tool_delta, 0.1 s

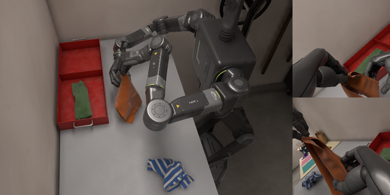R -103 1048 925, 57 30 -76, -78 -8 -62, 32, tips 15 23 124, 21 70 126, 4 70 125, -12 71 121, -28 73 109. L -96 921 883, -31 95 0, 95 31 -2, 0, tips 14 -38 126, 21 -51 126, 4 -48 126, -13 -47 122, -28 -49 110. Base. Camera 1234, 0 79 62, 100 0 0

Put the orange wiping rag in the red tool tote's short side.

R500501505501500500499t500500500i500501500m500500500r500500500l500500500 L500500500t507451473i497526487m501514493r500500500l500500500 B500500500
